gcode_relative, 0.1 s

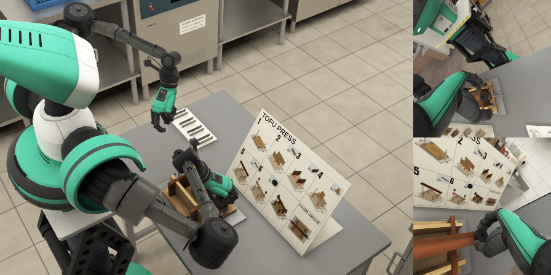R 374 -187 153, 0 1 -100, 81 -59 0, 28, tips 16 25 124, 24 67 125, 6 71 125, -10 43 56, -22 42 51. L 373 130 252, 26 -7 -96, 90 37 22, 56, tips 15 -11 124, 24 -82 125, 6 -83 125, -10 -40 66, -22 -39 60. Base. Camera -219 -974 1409, 40 59 -70, 83 -56 1

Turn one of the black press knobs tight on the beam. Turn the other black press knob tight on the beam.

T1 G91 G1 X0.0 Y0.0 Z0.0 A0.0 B0.0 C0.0 S12.8
T2 G91 G1 X-0.9 Y-0.4 Z-0.4 A0.0 B0.0 C0.0 S56.0
